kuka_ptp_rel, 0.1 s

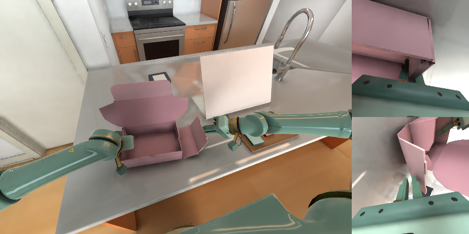R joints 58 79 -89 119 -92 11 41, 426 -249 55, 53 63 -57, 9 62 78, 11. L joints 61 31 -82 112 57 -98 -77, 481 82 31, 55 -7 -83, 14 99 1, 9. Torso joints 388. Base. Camera 124 -26 521, 65 -22 -73, -32 -95 0

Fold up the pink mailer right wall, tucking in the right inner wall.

R: PTP_REL {A1 1.57, A2 -1.18, A3 -2.17, A4 0.01, A5 -10.39, A6 -0.93, A7 11.27}
R: GRIP(43.0)
L: GRIP(6.4)
